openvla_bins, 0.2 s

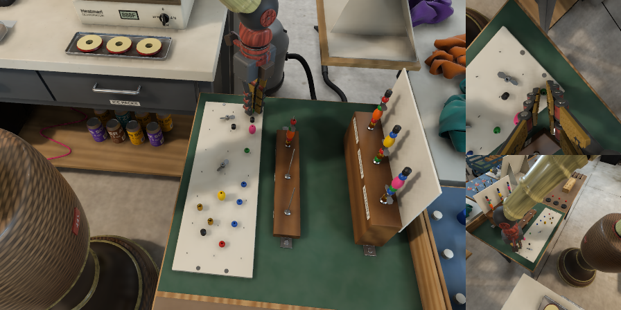R 50 -128 871, 1 57 82, 72 -57 39, 11. Camera 665, -1 -57 -82

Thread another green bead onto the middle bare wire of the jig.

128 122 118 127 127 127 17
